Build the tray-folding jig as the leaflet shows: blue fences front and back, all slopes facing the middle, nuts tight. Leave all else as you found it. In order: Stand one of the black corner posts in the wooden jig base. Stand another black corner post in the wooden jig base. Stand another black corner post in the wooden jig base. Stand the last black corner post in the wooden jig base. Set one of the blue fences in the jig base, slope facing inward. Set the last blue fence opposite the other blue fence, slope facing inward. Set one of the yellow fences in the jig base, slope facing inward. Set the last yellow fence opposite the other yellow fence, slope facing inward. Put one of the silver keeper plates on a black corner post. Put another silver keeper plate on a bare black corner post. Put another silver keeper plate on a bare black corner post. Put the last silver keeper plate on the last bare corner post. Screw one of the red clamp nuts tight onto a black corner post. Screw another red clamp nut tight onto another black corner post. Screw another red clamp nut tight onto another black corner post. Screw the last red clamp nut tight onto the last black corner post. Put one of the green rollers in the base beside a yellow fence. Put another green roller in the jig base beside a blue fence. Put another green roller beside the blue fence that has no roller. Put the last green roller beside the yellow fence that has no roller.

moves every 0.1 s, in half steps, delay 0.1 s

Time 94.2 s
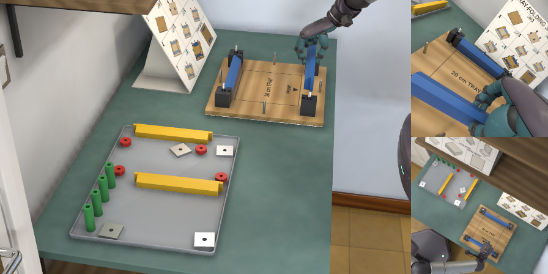C535 R580710653500600500402500520021t514529624i524564626m507565625r490543556l478542551e635607584

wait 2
R501502498499502502500
R501508496499502504500
R501514496
R501516496499502502500
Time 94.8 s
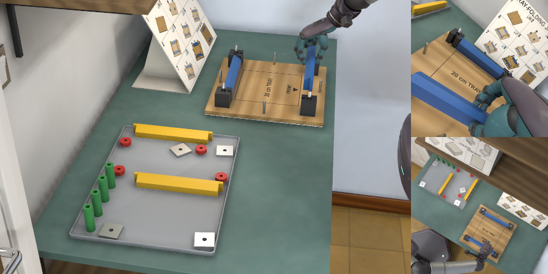C535 R580710653499600500402499521021t514529624i524564626m507565625r490543556l478542551e635607585

R501516498
R501516498
R499512496
R501506492
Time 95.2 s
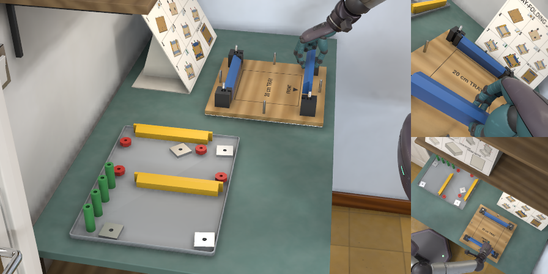C535 R580714653498600499402499521021t514529624i524564626m507565625r490543556l478542551e636609586

R501502492
R500500494498500499500
R501504498496500501500
R500506500
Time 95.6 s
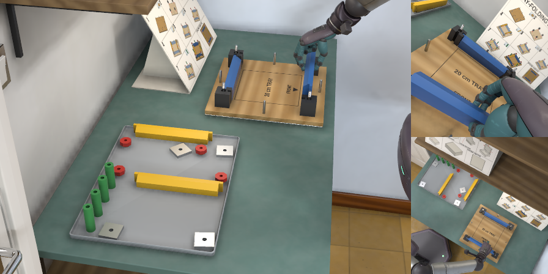C535 R580715652498600499402499521021t514529624i524564626m507565625r490543556l478542551e636609586

R501510503495500502500
R501510503495500502500
R502506501496500501500
hold
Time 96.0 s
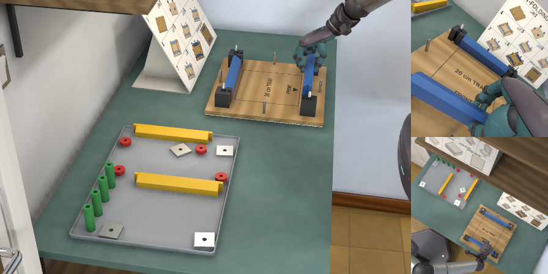C535 R580717652498600496402498521021t514529624i524564626m507565625r490543556l478542551e636611588

hold
hold
R501514498
R501530498
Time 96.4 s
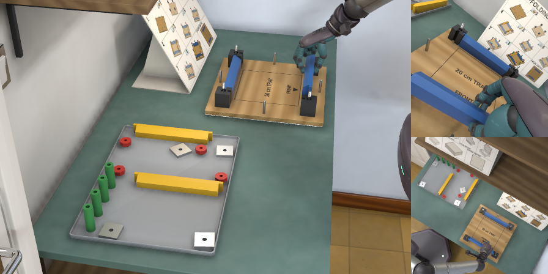C535 R580717652498600495402499521021t514529624i524564626m507565625r490543556l478542551e635612588

R501542498
R503538499
R501530498
R501522498
